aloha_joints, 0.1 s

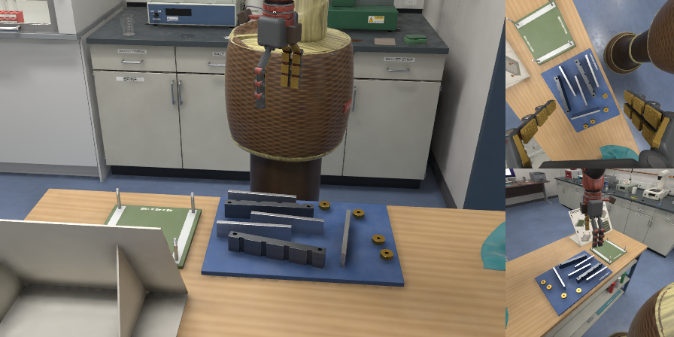R joints 71 9 28 102 0 41 -71, 191 -484 315, 0 0 -100, 0 100 0, 132. Torso joints 421. Base. Camera 681 -1497 749, -42 77 -48, 88 48 0
[1.247, 0.157, 0.484, 1.781, -0.005, 0.719, -1.244, 1.00, 0.421, 0.000, 0.000, 0.000]

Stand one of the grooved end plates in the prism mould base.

[1.249, 0.156, 0.484, 1.782, -0.002, 0.718, -1.247, 1.00, 0.421, -0.005, -0.024, 0.078]
